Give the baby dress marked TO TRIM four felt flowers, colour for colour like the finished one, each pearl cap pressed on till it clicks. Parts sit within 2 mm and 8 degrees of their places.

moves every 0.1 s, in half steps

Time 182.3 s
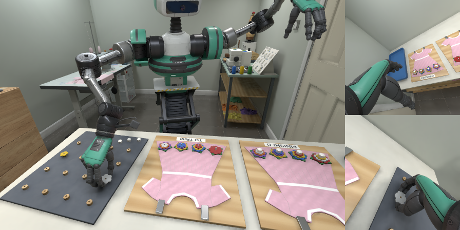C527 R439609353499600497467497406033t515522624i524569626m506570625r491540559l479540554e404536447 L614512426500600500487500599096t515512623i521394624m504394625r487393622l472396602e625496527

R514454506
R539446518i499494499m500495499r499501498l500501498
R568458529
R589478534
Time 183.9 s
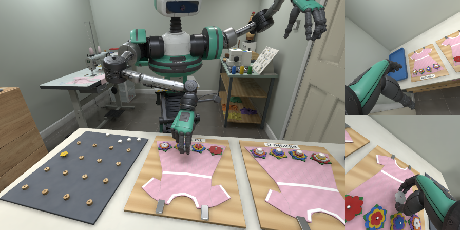C527 R511601381499600498467497406033t515522624i524569626m506570625r490543556l478541551e438538433 L614512426500600500487500599096t515512623i521394624m504394625r487393622l472396602e625496527

R600502540
R600502540
R588502536
R567500528
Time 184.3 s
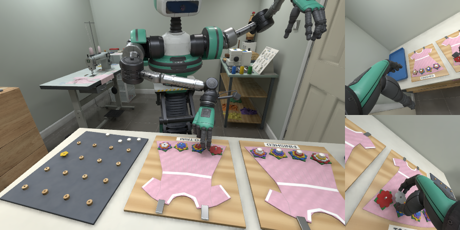C527 R529601388499600498467498406033t515522624i524569626m506570625r490543556l478541551e455539433 L615512426500600500487500599096t515512623i521394624m504394625r487393622l472396602e625496527

R540500517
hold
hold
hold
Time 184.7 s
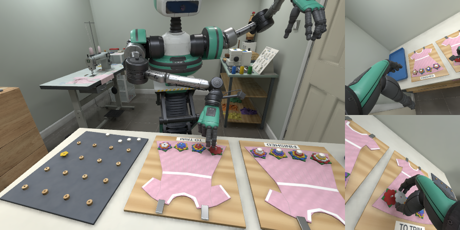C527 R534602390499600498467497406033t515522624i524569626m506570625r490543556l478541551e460539434 L614512426500600500487500599096t515512623i521394624m504394625r487393622l472396602e625496527

R500498500
hold
hold
R500498500
hold
R500498500
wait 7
Rt502512498i498493498
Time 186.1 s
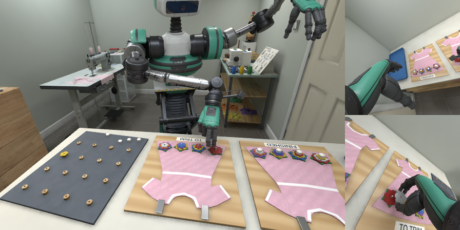C527 R534601390499600498467497406033t515522624i524569626m506570625r490543556l478541551e460539434 L614512426500600500487500599096t515512623i521394624m504394625r487393622l472396602e625496527

R499500501
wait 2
R500500500
hold
R506504500
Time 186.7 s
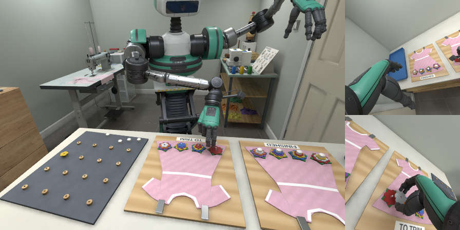C527 R534601390499600498467497406033t516522625i523569625m506570625r490543556l478541551e460539434 L614512426500600500487500599096t515512623i521394624m504394625r487393622l472396602e625496527

R514510498
R523516495
R526518492
R520516495
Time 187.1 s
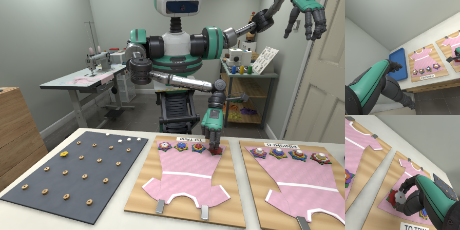C527 R537604389499600498467498406033t516522625i523569625m506570625r490543556l478541551e465541435 L614512426500600500487500599096t515512623i521394624m504394625r487393622l472396602e625496527

R507512496
R497508497
R493506498
R494504500t500513497i500493498m500496499
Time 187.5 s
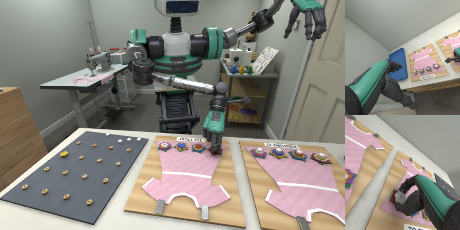C527 R538606388499600498467498406033t516522625i523569625m506570625r490543556l478541551e466542436 L614512426500600500487500599096t515512623i521394624m504394625r487393622l472396602e625496527

R497504500
R500504500
hold
hold
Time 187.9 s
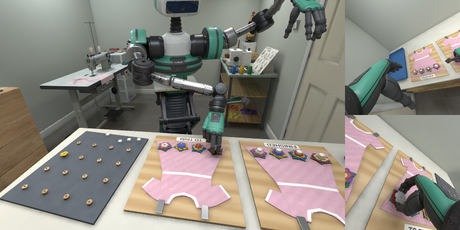C527 R538607388499600498467497406032t515522624i524569625m506570625r490543556l478541551e466542436 L614512426500600500487500599096t515512623i521394624m504394625r487393622l472396602e625496527

hold
R500502500
R500504500t500509498i499495499m500496499
R500504500t500503500i500498500m500499500
Rt500499500i500501500m500501500
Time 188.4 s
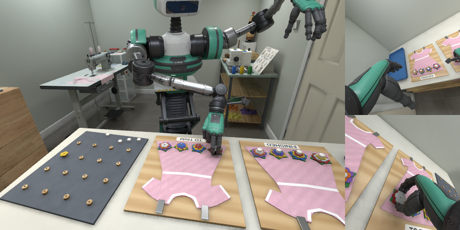C527 R538608388499600498467497406034t515521624i525569625m506570625r490543556l478541551e466542436 L614512426500600500487500599096t515512623i521394624m504394625r487393622l472396602e625496527

Rt500499500i500501500
Rt500499500i500502500m500502500
Rt500498500i500503500m500503500
Rt500496500i500506500m500506500r500499501l500499501
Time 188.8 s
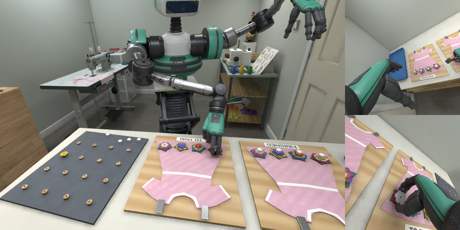C527 R538608388499600498467497406038t515519624i525572625m506573625r490543556l478541551e466542436 L614512426500600500487500599096t515512623i521394624m504394625r487393622l472396602e625496527

Rm500506500r500499502l500499504
Rt500498500i499503500m500503500r500498506l500499503
Ri499501500r500499504l501499506
Rr500497504l501499504
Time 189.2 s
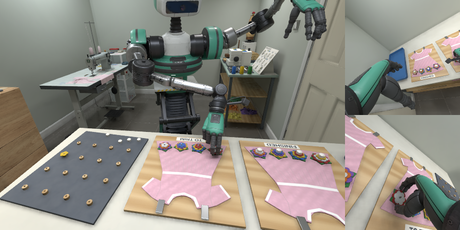C527 R538608388499600498467497406045t515516624i524576625m506577625r490541561l478540555e466542436 L614512426500600500487500599096t515512623i521394624m504394625r487393622l472396602e625496527

Rr500498503l501499504
Rr500499503l500500502
hold
Rl500500501
Rr500501502
R499488501
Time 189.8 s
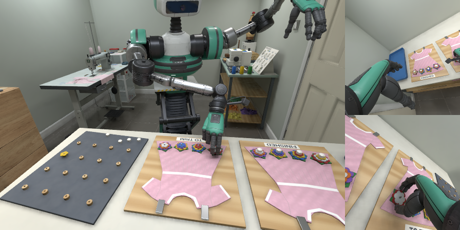C527 R538608388499600498467497406045t515516624i524576625m506577625r490539564l478539559e466542436 L614512426500600500487500599096t515512623i521394624m504394625r487393622l472396602e625496527

R497470500
R477456499t500505500i500495500m500495500
R442458499
R408470501t500505500i500495500m500495500
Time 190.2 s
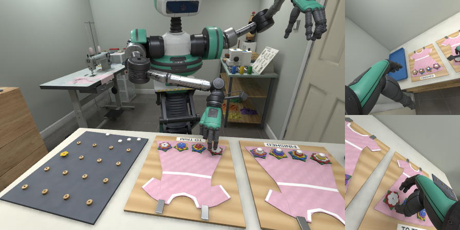C527 R533601388499600497467497406039t515519625i524573625m506573625r490540566l478539560e460539434 L615512426500600500487500599096t515512623i521394624m504394625r487393622l472396602e625496527

R390486499i500499500m500499500
R385496500t501507499i500497499m500497499r500500498l501500498
R385500500t500501500i500499500m500499500r500500501l501500500
R385500500t501504499i500497499m500497499r500500499l500500499e390496517
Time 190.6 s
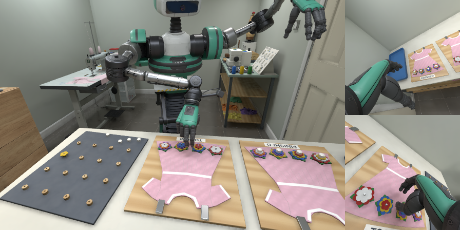C527 R511599388500600497467497406030t515525624i524570625m506570625r490540565l479539559e437536433 L614512426500600500487500599096t515512623i521394624m504394625r487393622l472396602e625497527

R384500502500500503500t500498500i500501500m500500501r500500501l500500501
R384500502i500501500
R384500499
R384500499
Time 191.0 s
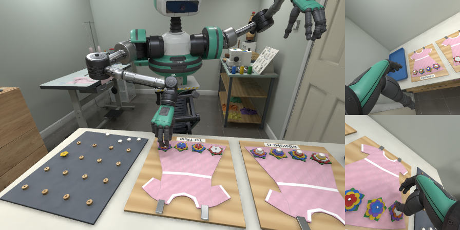C527 R490599389499600497467497406032t515524624i524570625m506570626r490540566l479539559e416534439 L614512426500600500487500599096t515512623i521394624m504394625r487393622l472396602e625496527

R385500500500500500500
R385500500
R385500500
R385500500
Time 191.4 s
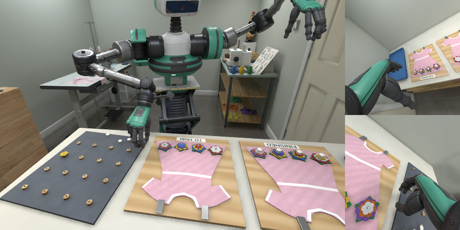C527 R467599389499600497467497406032t515523624i524570625m506570626r490540566l479539560e398532452 L614512426500600500487500599096t515512623i521394624m504394625r487393622l472396602e625496527

R385500500
R385500500
R384498499
R387498499
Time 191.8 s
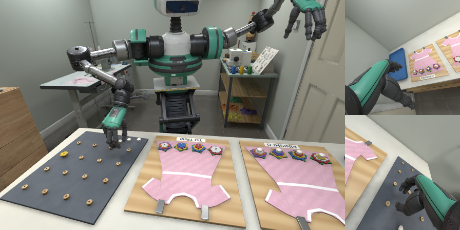C527 R444599389499600497467497406032t515523624i524570625m506570626r490540566l479539560e385530467 L614512426500600500487500599096t515512623i521394624m504394625r487393622l472396602e625496527

R385500500
R385500500
R384500499
R387498499
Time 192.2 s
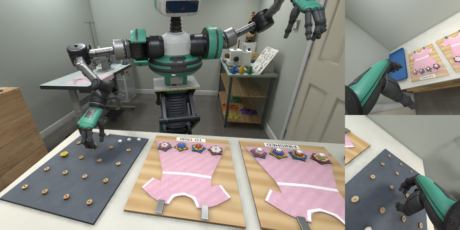C527 R417599390499600497467497406032t515523624i524570625m506570626r490540566l479539560e378528482 L614512426500600500487500599096t515512623i521394624m504394625r487393622l472396602e625496527

R385498500
R387502499497500500500
R388508500
R404516499
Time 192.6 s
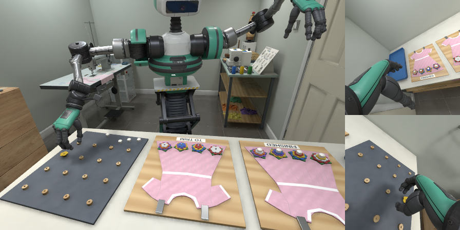C527 R397600390499600496467496406032t515523624i524570625m506570626r490540566l479539560e376526491 L614512426500600500487500599096t515512623i521394624m504394625r487393622l472396602e625496527

R429522500
R459520500
R483510499
R497502500
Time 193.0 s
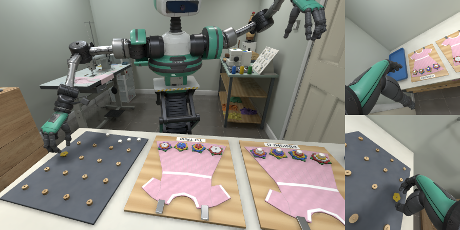C527 R384604390499600496467496406032t515523624i524570625m506570626r490540566l479539560e375526493 L614512426500600500487500599096t515512623i521394624m504394625r487393622l472396602e625496527

hold
hold
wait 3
R500514494
R502528490
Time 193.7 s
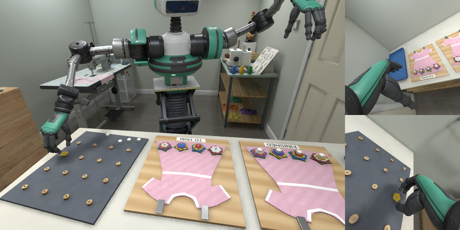C527 R384604390499600496467496406032t515523624i524570625m506570626r490540566l479539560e376526492 L614512426500600500487500599096t515512623i521394624m504394625r487393622l472396602e625496527

R500532492
R499524496
R500514500
R501506501
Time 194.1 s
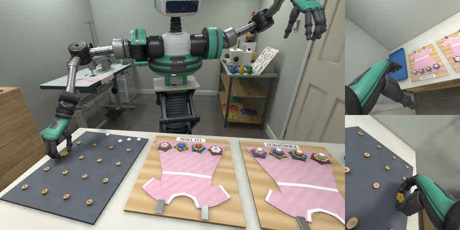C527 R384610388499600496467496406032t515523624i524570625m506570626r490540566l479539560e376527489 L614512426500600500487500599096t515512623i521394624m504394625r487393622l472396602e625496527

hold
hold
Rt500502500i500499500m500496499
Rt500504500i500496500m500494499
hold
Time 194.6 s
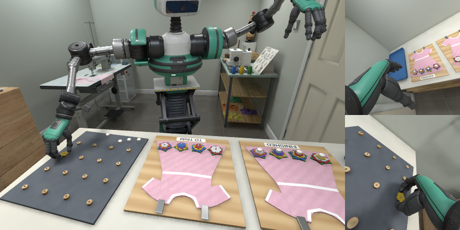C527 R384610389499600496467496406031t515524624i524570625m506569625r490540566l479539560e376527489 L614512426500600500487500599096t515512623i521394624m504394625r487393622l472396602e625496527

Rt500504500i500496500m500496500
Ri500496500m500496500
Rt500498500m500501500
Ri500496500
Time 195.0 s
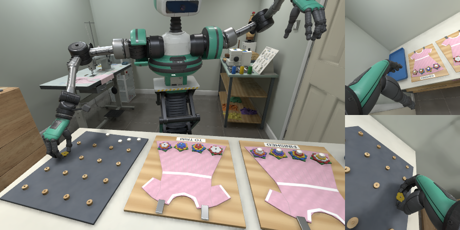C527 R384610389499600496467496406024t515526624i524565625m506564625r490540566l479539560e376527489 L614512426500600500487500599096t515512623i521394624m504394625r487393622l472396602e625496527

Rt500504499i499500500m500498499
Rt501509498i499498499m500495499r500501498l500500498
Rt500508499i499499499m500496499r500500497
Rt500505499i500498499l501500497
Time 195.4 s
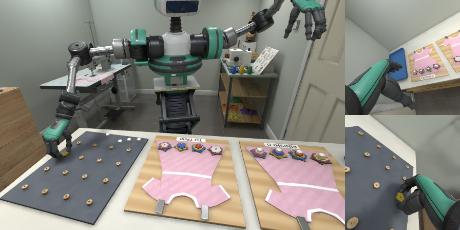C527 R384610389499600496467496406022t515527624i523565625m506564625r490541565l479539559e376527489 L614512426500600500487500599096t515512623i521394624m504394625r487393622l472396602e625496527

Rt500505499i500497499r500500497
Rt500506499m500496499r500500497l501501498
Rl500500498
Rt500507499r500500497l500500498
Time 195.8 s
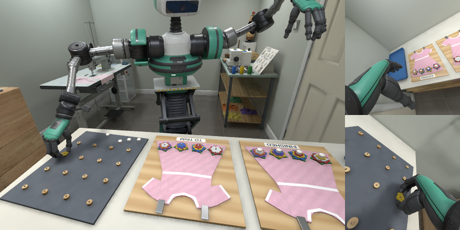C527 R384610389499600496467496406022t515527624i524565625m506564625r490540561l479540555e376527489 L614512426500600500487500599096t515512623i521394624m504394625r487393622l472396602e625496527

Rl500500498
R500490500
R500470500r499501498l500501498
R517454501
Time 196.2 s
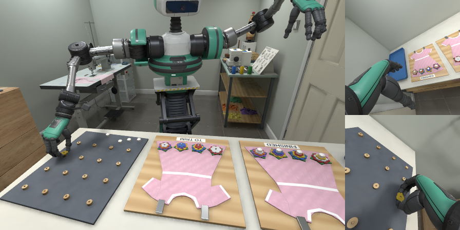C527 R384607389499600496467496406022t515528624i524565625m506564625r490540559l479540553e376527490 L614512426500600500487500599096t515512623i521394624m504394625r487393622l472396602e625496527

R548448502
R579458503
R600478502r500501499l500501499
R610496501t500508498i499497499m500495498
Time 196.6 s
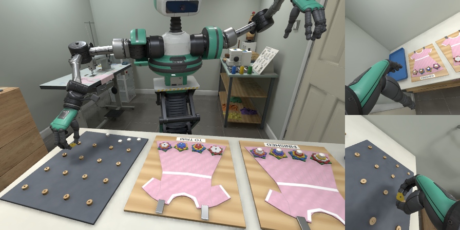C527 R398599389499600496467496406022t515528624i524565625m506564625r490541557l478541552e376526490 L614512426500600500487500599096t515512623i521394624m504394625r487393622l472396602e625496527

R615502503t500509498i499496500l500501499
R613502501t500510497i499496499r500501499e516506444
R615502503
R613498501t500511498i500495499m500494498r500501499
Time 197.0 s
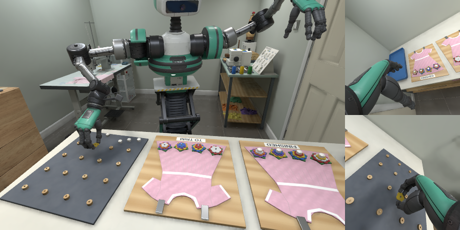C527 R421600388499600496467495406021t515528624i523565625m506564625r490542556l478542551e379528479 L614511426500600500487500599096t515512623i521394624m504394625r487393622l472396602e625496527

R614504505503500500500t500510498m500493498
R615502503
R613502501e548510422
R613500501e552506424
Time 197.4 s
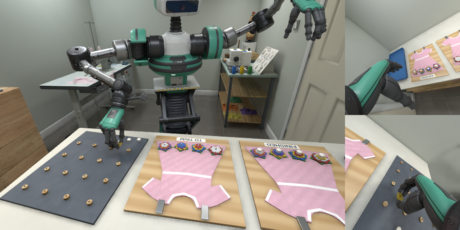C527 R444600389499600497467496406020t515529624i524565625m506562625r490543556l478542551e387530464 L614512426500600500487500599096t515512623i521394624m504394625r487393622l472396602e625496527

R612500502t500511497i499493498
R613500504
R613502504
R615500503
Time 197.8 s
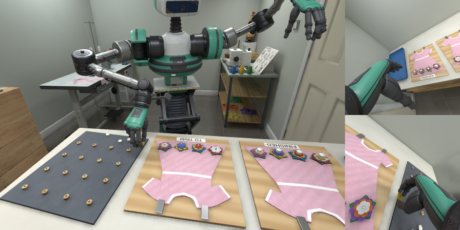C527 R464600389499600497467496406019t514529624i524564625m506562625r490543556l478542551e400533450 L614512426500600500487500599096t515512623i521394624m504394625r487393622l472396602e625496527

R615502503
R615502503t502507499i499495499m500496498
R612500502t502508498m500495498
R612498502
